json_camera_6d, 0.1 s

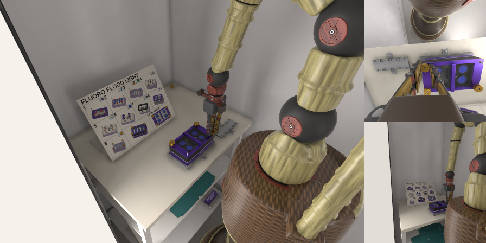R 133 39 987, 0 75 66, -70 47 -54, 23. Base. Camera 775, 0 -75 -66
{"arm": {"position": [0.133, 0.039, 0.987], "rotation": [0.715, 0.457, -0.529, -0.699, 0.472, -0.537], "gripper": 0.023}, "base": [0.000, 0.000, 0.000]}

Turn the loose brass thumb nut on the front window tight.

{"arm": {"position": [0.134, 0.038, 0.986], "rotation": [0.715, 0.456, -0.530, -0.699, 0.472, -0.537], "gripper": 0.033}, "base": [0.000, 0.000, 0.000]}
